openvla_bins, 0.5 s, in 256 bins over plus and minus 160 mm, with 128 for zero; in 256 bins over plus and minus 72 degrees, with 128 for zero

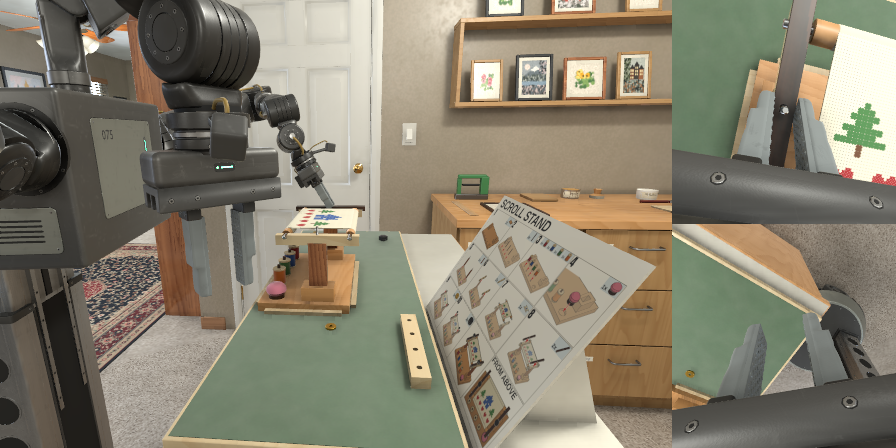R -109 51 359, 1 97 24, -77 16 -62, 31. L -19 -59 1051, 51 84 18, -7 24 -97, 17. Base. Camera 399, -1 -97 -24

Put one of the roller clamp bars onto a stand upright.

128 128 128 128 128 128 72 128 128 128 128 128 128 65 128 128 128
